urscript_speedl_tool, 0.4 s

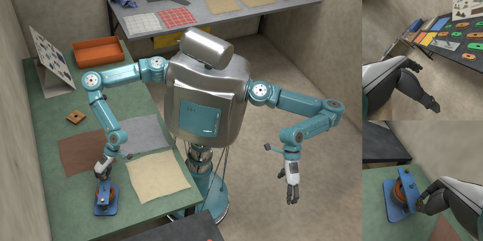R -309 1395 919, 0 100 -1, -76 0 -65, 1, tips 11 35 125, 19 57 126, 6 45 69. L 448 1179 742, 0 100 0, -16 0 99, 96, tips 15 12 123, 21 -106 124, 4 -106 125. Base. Camera 1512, 2 73 68, 100 -3 0

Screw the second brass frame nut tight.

speedl(in_tool([0.000, 0.000, 0.000, 0.00, 0.00, 0.00]), a=5) # right
rq_move(248) # right
set_thumb([-0.006, -0.036, 0.008]) # right
set_index([-0.009, 0.038, 0.010]) # right
set_middle([0.000, 0.000, 0.000]) # right
speedl(in_tool([0.000, 0.000, 0.000, 0.00, 0.00, 0.00]), a=5) # left
rq_move(0) # left
set_thumb([0.000, 0.000, 0.000]) # left
set_index([0.000, 0.000, 0.000]) # left
set_middle([0.000, 0.000, 0.000]) # left
set_base([0.000, 0.000, 0.000])
